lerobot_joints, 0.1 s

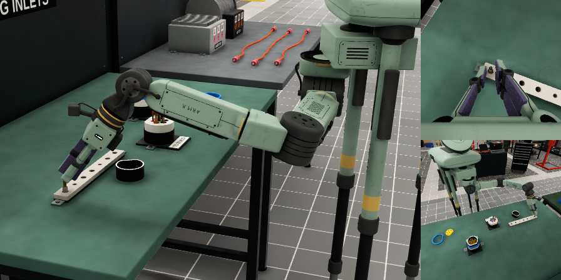R joints -77 88 73 87 100 72 -12, 832 329 912, 59 3 -81, 5 -100 0, 18. Torso joints 586. Base. Camera 546 1578 1460, -1 -94 -35, -100 1 2
{"j1.pos": -76.8, "j2.pos": 88.3, "j3.pos": 72.6, "j4.pos": 86.8, "j5.pos": 100.4, "j6.pos": 71.8, "j7.pos": -12.4, "grip.pos": 15, "t1.pos": 586.4, "forward.pos": 0.0, "left.pos": 0.0, "turn_left.pos": 0.0}

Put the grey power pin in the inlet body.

{"j1.pos": -76.5, "j2.pos": 88.5, "j3.pos": 72.5, "j4.pos": 86.3, "j5.pos": 100.0, "j6.pos": 72.2, "j7.pos": -12.2, "grip.pos": 0, "t1.pos": 586.4, "forward.pos": 0.0, "left.pos": 0.0, "turn_left.pos": 0.0}
